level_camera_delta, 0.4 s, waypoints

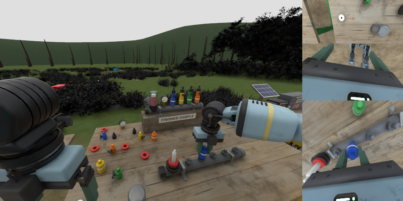R 246 394 352, 1 100 1, 100 -1 -2, 32. L -180 265 119, 0 100 0, 100 0 0, 110. Base. Camera 500, 0 37 93, 100 0 0

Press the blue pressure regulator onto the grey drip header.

R500524500500500500468 L500500500
